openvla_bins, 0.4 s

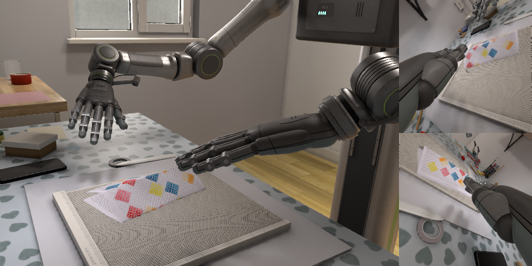R -250 25 888, -13 99 4, 25 7 -97, 34, tips 66 124 88, 32 171 115, 5 179 126, -21 172 116, -47 146 101. L 87 100 557, -26 92 30, 94 31 -15, 35, tips 66 -124 89, 32 -171 115, 5 -182 122, -21 -173 116, -48 -147 101. Camera 1106, 3 -95 -30

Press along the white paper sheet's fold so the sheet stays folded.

done
